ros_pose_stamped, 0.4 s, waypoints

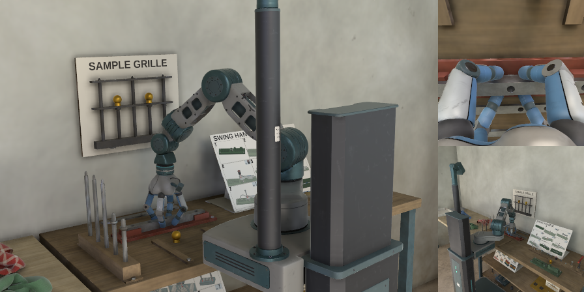R 565 21 29, 2 3 -100, 77 63 3, 43, tips 0 -30 156, 30 0 156, 0 32 157, -32 0 157. Base. Camera -860 964 600, 76 -63 -19, -64 -77 -2
pose: {position: {x: 0.5651, y: 0.0212, z: 0.0286}, orientation: {x: 0.427, y: 0.904, z: 0.018, w: 0.002}}
gripper: {position: 0.0425}
thumb: {thumb_x: 0.0000, thumb_y: -0.0300, thumb_z: 0.1562}
index: {index_x: 0.0302, index_y: 0.0000, index_z: 0.1563}
middle: {middle_x: 0.0000, middle_y: 0.0315, middle_z: 0.1570}
ring: {ring_x: -0.0318, ring_y: 0.0000, ring_z: 0.1572}
base: {forward: 0.0000, left: 0.0000, turn_left: 0.000}

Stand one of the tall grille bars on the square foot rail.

pose: {position: {x: 0.5651, y: 0.0210, z: 0.0343}, orientation: {x: 0.427, y: 0.904, z: 0.018, w: 0.002}}
gripper: {position: 0.0529}
thumb: {thumb_x: 0.0000, thumb_y: -0.0362, thumb_z: 0.1573}
index: {index_x: 0.0356, index_y: 0.0000, index_z: 0.1574}
middle: {middle_x: 0.0000, middle_y: 0.0357, middle_z: 0.1571}
ring: {ring_x: -0.0363, ring_y: 0.0000, ring_z: 0.1573}
base: {forward: 0.0003, left: 0.0000, turn_left: -0.001}
